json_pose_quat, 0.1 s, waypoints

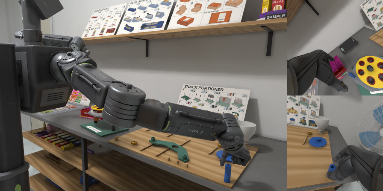R 277 -703 81, 27 33 -91, 78 -63 0, 23, tips 13 15 105, 13 63 106, 6 37 62, -8 34 56, -18 33 50. L 504 142 332, 0 0 -100, -100 0 0, 54, tips 13 6 104, 12 -85 105, 5 -36 62, -8 -34 55, -18 -32 50. Base. Camera -448 -795 420, 85 50 -16, 51 -86 1
{"right": {"position": [0.277, -0.703, 0.081], "rotation": [0.093, -0.881, -0.421, -0.195], "gripper": 0.023, "thumb": [0.013, 0.015, 0.105], "index": [0.013, 0.063, 0.106], "middle": [0.006, 0.037, 0.062], "ring": [-0.008, 0.034, 0.056], "little": [-0.018, 0.033, 0.050]}, "left": {"position": [0.504, 0.142, 0.332], "rotation": [0.000, 0.708, -0.706, 0.000], "gripper": 0.054, "thumb": [0.013, 0.006, 0.104], "index": [0.012, -0.085, 0.105], "middle": [0.005, -0.036, 0.062], "ring": [-0.008, -0.034, 0.055], "little": [-0.018, -0.032, 0.050]}, "base": [0.000, 0.000, 0.000]}

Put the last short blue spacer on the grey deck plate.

{"right": {"position": [0.278, -0.703, 0.064], "rotation": [0.092, -0.881, -0.421, -0.195], "gripper": 0.012, "thumb": [0.013, 0.022, 0.105], "index": [0.013, 0.054, 0.106], "middle": [0.006, 0.037, 0.061]}, "left": {"middle": [0.005, -0.036, 0.061], "little": [-0.018, -0.033, 0.050]}}
